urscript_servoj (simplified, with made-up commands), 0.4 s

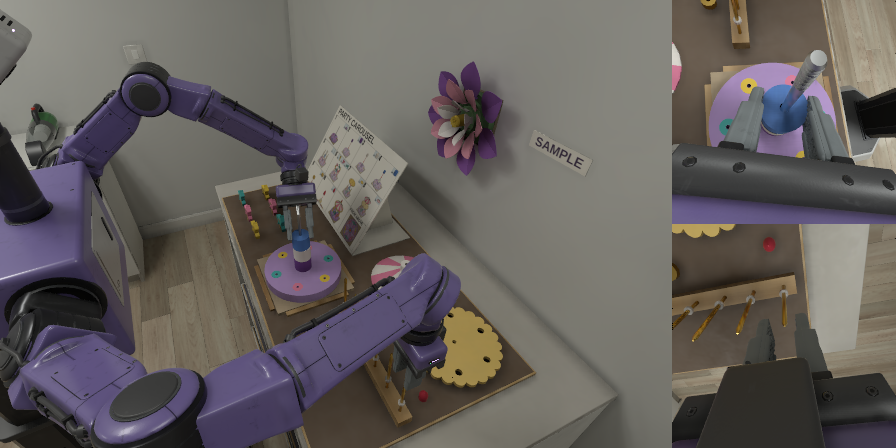R joints 134 59 41 83 -37 -101 47, 536 -435 161, 0 0 -100, -6 -100 0, 24. L joints 136 -9 10 82 70 -79 82, 519 -13 152, -22 -66 -72, -95 31 0, 40. Torso joints 741. Camera 280 -686 755, 35 70 -63, 89 -45 -1
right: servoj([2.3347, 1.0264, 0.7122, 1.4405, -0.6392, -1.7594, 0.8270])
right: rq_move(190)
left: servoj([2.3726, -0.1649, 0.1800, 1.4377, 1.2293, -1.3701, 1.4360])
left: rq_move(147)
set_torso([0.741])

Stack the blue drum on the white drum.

right: servoj([2.2824, 1.0355, 0.6952, 1.4599, -0.7001, -1.6615, 0.7918])
left: rq_move(251)
